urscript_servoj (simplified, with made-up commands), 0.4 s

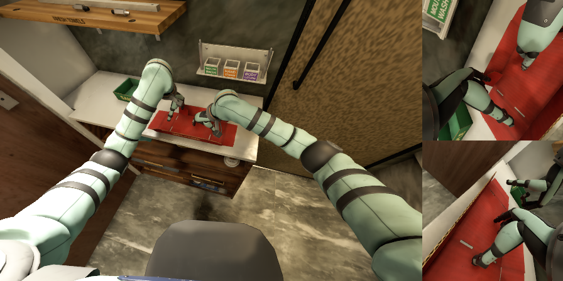R joints 68 22 -51 86 73 -76 17, 541 64 811, 13 -5 -99, 38 93 0, 58, tips 14 -9 102, 13 88 104, 5 37 63. L joints 55 25 -15 93 75 -134 56, 578 181 855, -20 26 -94, -90 32 28, 61, tips 13 10 103, 13 -90 103, 5 -37 63. Torso joints 180. Base. Camera 175 5 1284, 54 4 -84, 6 -100 -1
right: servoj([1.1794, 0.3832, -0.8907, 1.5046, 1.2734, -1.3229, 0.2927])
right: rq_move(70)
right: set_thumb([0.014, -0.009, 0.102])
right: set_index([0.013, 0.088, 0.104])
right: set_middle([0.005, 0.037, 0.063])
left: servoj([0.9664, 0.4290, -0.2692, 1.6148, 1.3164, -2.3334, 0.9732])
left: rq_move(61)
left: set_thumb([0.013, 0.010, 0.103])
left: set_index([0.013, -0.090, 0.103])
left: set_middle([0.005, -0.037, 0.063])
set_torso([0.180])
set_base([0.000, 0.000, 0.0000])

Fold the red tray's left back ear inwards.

right: servoj([1.1772, 0.3753, -0.9022, 1.4817, 1.2651, -1.3273, 0.2943])
right: rq_move(117)
right: set_thumb([0.017, -0.006, 0.103])
right: set_index([0.014, 0.074, 0.107])
left: servoj([0.9890, 0.4162, -0.2801, 1.5660, 1.2760, -2.2831, 0.9356])
left: rq_move(60)
left: set_thumb([0.014, 0.010, 0.103])
set_base([0.000, 0.000, 0.0001])
